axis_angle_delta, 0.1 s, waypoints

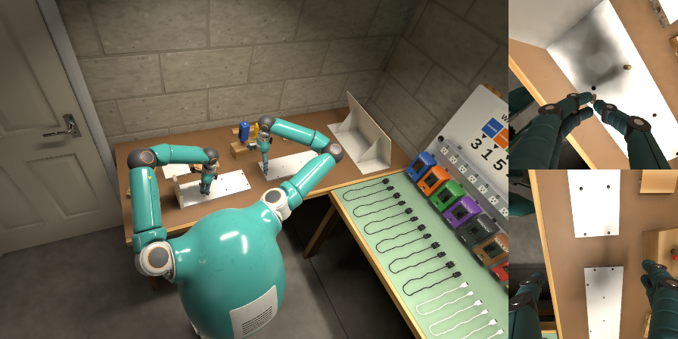R 374 -362 170, 1 -1 -100, 99 -14 1, 126, tips 0 -78 143, 12 77 145, -12 77 145. L 383 -93 68, -1 7 -100, 71 -71 -5, 0, tips 0 9 145, 12 -9 147, -12 -7 146. Base. Camera -363 252 1234, 50 -40 -77, -50 -85 12

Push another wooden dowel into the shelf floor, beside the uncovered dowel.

right thumb: 0.0 0.1 0.0; index: 0.0 -0.1 0.0; middle: 0.0 0.0 0.0
left position: 0.4 0.7 -1.6; rotation: 0.97 -0.22 0.00 3.9; thumb: 0.0 -0.3 -0.1; index: 0.0 0.4 -0.1; middle: 0.0 -0.1 0.1
base: 0.0 0.0 0.0
